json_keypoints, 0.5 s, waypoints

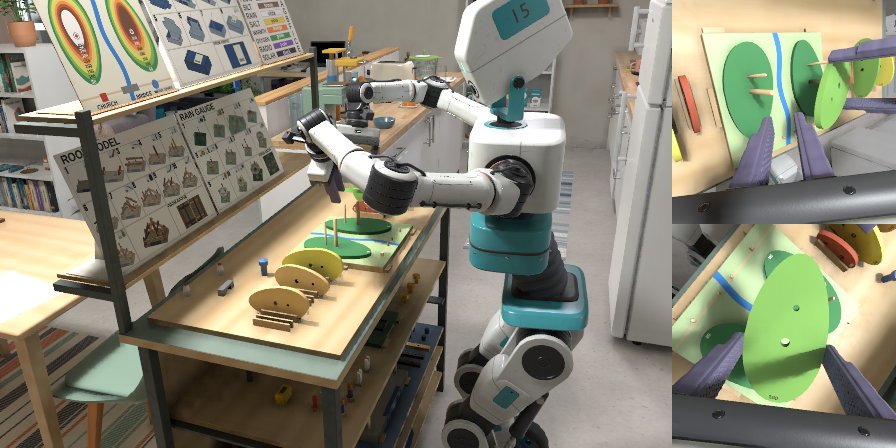R 481 -46 1038, 4 32 -95, 89 42 18, 96. L 466 119 1075, 2 -59 -81, -4 -81 59, 26. Base. Camera 8 1482 1574, 30 -88 -38, -95 -31 -4
{"right": {"points": [476.7, -84.8, 1151.8, 429.8, -70.4, 1027.8, 532.9, -21.4, 1048.9]}, "left": {"points": [464.2, 189.3, 1171.4, 465.2, 100.2, 1087.9, 467.1, 137.0, 1061.1]}, "base": [0.0, 0.0, 0.000]}

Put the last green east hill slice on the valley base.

{"right": {"points": [470.0, -90.0, 1140.9, 428.9, -42.9, 1025.5, 518.6, -99.4, 1019.4]}, "left": {"points": [479.1, 196.1, 1176.4, 474.6, 116.3, 1084.0, 477.2, 155.6, 1061.2]}, "base": [0.1, 0.0, 0.000]}
